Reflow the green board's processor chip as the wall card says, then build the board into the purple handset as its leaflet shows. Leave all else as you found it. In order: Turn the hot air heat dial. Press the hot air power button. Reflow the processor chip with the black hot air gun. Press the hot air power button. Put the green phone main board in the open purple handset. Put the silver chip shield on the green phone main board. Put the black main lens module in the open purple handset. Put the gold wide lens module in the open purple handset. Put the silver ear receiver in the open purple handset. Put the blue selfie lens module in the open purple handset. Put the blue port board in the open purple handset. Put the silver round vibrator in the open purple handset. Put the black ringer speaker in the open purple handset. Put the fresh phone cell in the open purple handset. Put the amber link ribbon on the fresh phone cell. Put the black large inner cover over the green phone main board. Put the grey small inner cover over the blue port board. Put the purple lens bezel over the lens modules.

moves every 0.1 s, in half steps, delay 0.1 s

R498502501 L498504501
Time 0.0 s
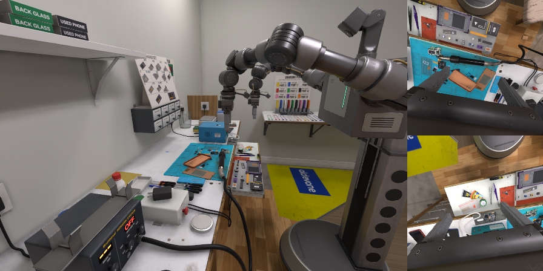C518 R583573571500600500481500402110e630486605 L526561468500600500481500402110e565482420

R498500501 L498500501
R498494501e500490500 L498492501e500488500
R497482499e500478500 L497482499e500478500
R497472499e500466500 L497472499e499466498
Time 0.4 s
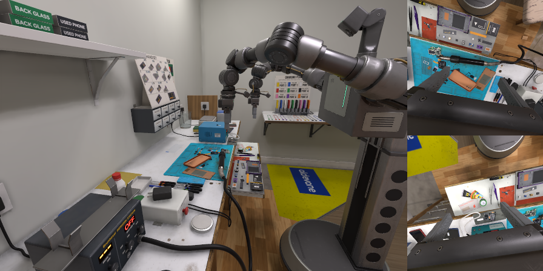C518 R583571571500600500481500402110e630484605 L526559468500600500481500402110e565480420

R497462499e500458500 L497464499e500458500
R498454501e502452499 L498454501e502452499
R498448501e504450499 L498448501e503450501
R498450501e504452499 L498450501e503450501
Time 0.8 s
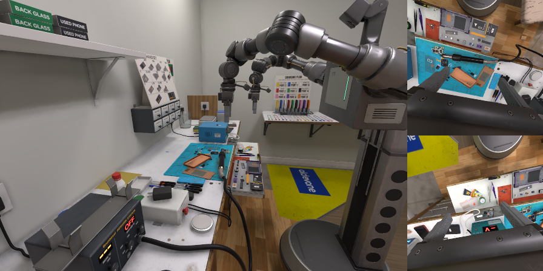C518 R583561571500600500481500402110e630474605 L526549468500600500481500402110e565471420

R497456499e502456499 L498456501e503454501
R497462499e500460500 L498464501e500458500
R497462499e500456500 L498462501e500458500
R498462501e500456500 L497464499e499458498
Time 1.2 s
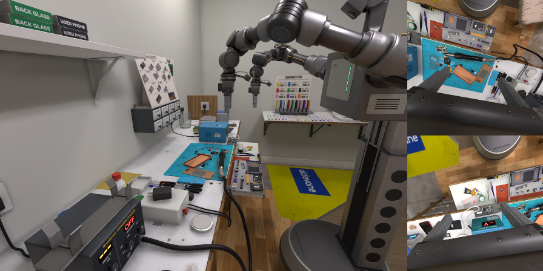C518 R583552571500600500481500402110e630466605 L526540468500600500481500402110e565462421

R498460501e500456500 L497460499e500456500
R498460501e501456502 L497462499e500456500
R498460501e500456500 L498460501e500454500
R498458501e500454500 L498458501e500454500
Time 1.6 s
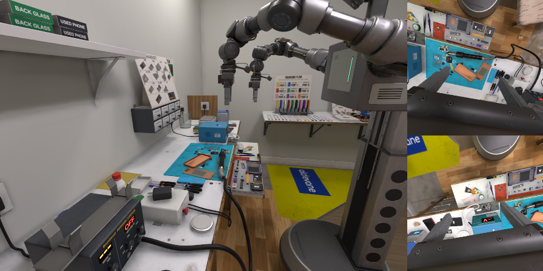C518 R583543571500600500481500402110e630457605 L526532468500600500481500402110e565453421

R497456499e500452500 L498456501e500452500
R497456499e500454500 L497458499e500452500
R497458499e500454500 L497458499e500454500
R498458501e502454499 L498458501e500454500
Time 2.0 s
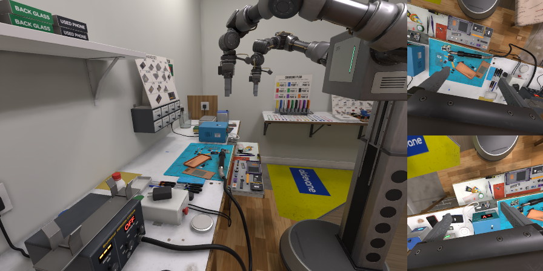C518 R583534571500600500481500402110e630447605 L526522468500600500481500402110e565444421

R498462501e502456499 L498462501e500456500
R498462501e500458500 L497464499e500458500
R498462501e500458500 L496462500e500458500
R498460501e500458500 L496460501e500456500
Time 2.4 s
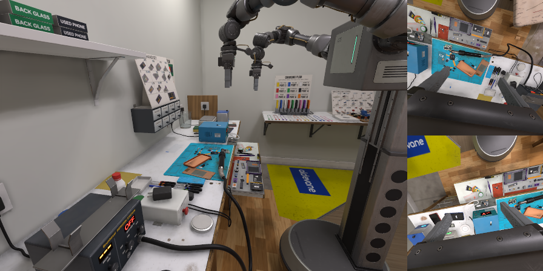C518 R583525571500600500481500402110e630439605 L526513468500600500481500402110e565435421

R497458499e500456500 L498458501e500454500
R497460499e500456500 L498460501e499454498
R498468501e498458501 L497468499e497460499
R498478501e498468501 L497480499e497468499
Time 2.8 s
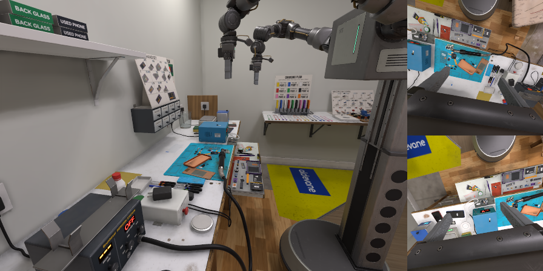C518 R583517571500600500481500402110e630430605 L526505468500600500481500402110e565426420

Re498482501 L498490501
hold
R496502501
hold
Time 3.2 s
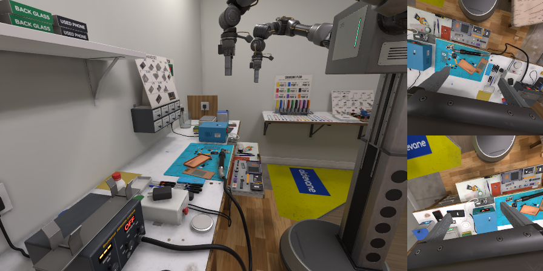C518 R583515571500600500481500402110e630428605 L526504468500600500481500402110e565424420

hold
L497502499
hold
B502500506
B505500517
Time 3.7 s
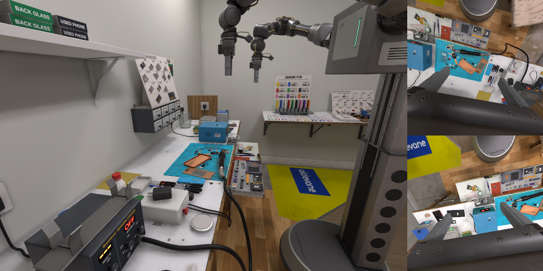C518 R583515571500600500481500402110e629428605 L526503468500600500481500402110e564424420

B509500530
R492502495 B512501542
L492506494 B516501554
L491506492 B518501562
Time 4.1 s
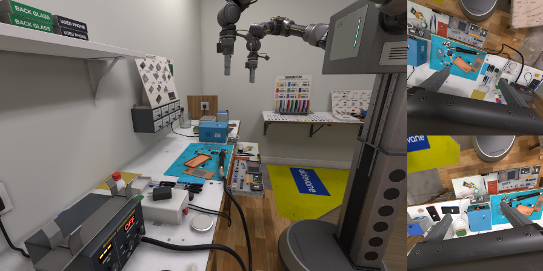C518 R569515562499600500491500400110e607428599 L523503454500600500490500400110e565424407

B520501567
B521502573
R500502498 B522502577
L502500498 B523502581
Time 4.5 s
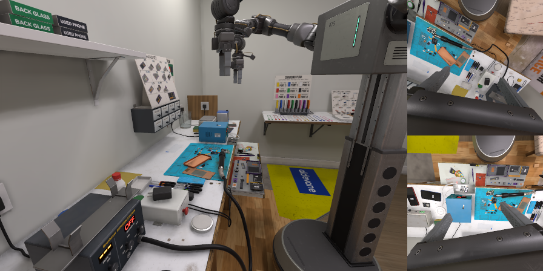C518 R541515538500600500512500401110e571428581 L518504422500600500511500401110e570424385

B523502577
B523502576
B522502573
R498502500 L498504500 B519502564
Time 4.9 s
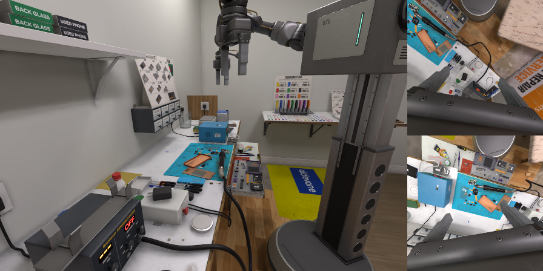C518 R518515504500600500534500406110e537428554 L522503386500600500533500406110e581424363

B517501558
B514501547
R501502504 L501500504 B511501538
B508501527
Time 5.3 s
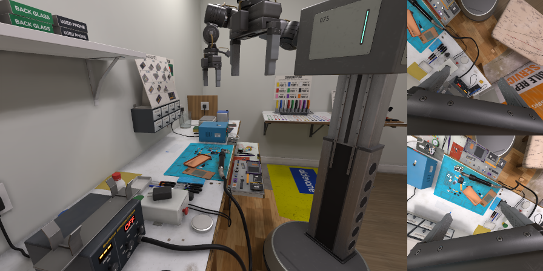C518 R506515479500600500548500412110e519428533 L529504363500600500548500412110e590424350

B504501514
R504500508 L500500506 B502501501
B504501488
B510500474
